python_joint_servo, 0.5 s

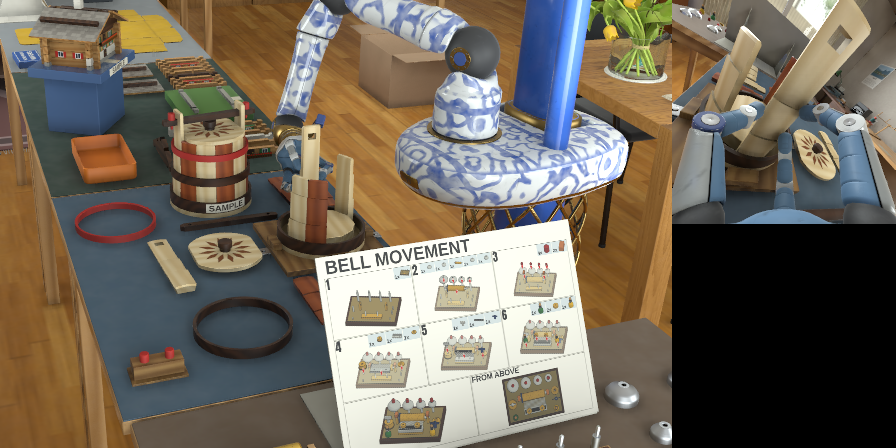R joints 69 72 19 104 47 78 -78, 404 -84 117, 37 93 -3, 93 -37 7, 41, tips 0 -33 147, 23 15 146, -21 14 145. Torso joints 576. Base. Camera 1337 1449 899, -50 -75 -44, -84 53 4
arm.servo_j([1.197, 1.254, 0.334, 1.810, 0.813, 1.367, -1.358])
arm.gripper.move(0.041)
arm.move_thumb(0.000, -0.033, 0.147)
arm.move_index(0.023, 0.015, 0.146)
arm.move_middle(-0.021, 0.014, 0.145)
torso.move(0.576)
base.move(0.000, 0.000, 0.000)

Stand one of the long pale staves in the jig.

arm.servo_j([1.197, 1.253, 0.334, 1.810, 0.813, 1.365, -1.358])
arm.gripper.move(0.043)
arm.move_thumb(0.000, -0.035, 0.147)
arm.move_index(0.025, 0.016, 0.146)
arm.move_middle(-0.022, 0.014, 0.145)
